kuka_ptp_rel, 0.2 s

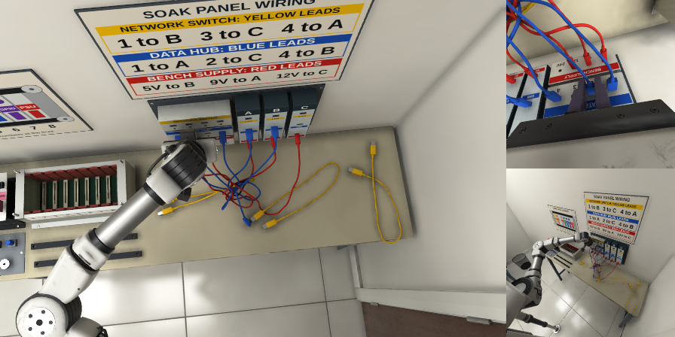R joints -40 100 80 101 101 81 126, 833 -113 192, 48 -7 -87, 16 99 0, 15. Torso joints 602. Base. Camera 491 -165 1189, 24 -6 -97, -25 -97 0

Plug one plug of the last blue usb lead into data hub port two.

PTP_REL {A1 0.05, A2 -0.02, A3 0.05, A4 -0.07, A5 0.03, A6 -0.04, A7 0.02}
GRIP(29.7)
SET_base({forward -0.4, left 0.1, turn_left 0.01})
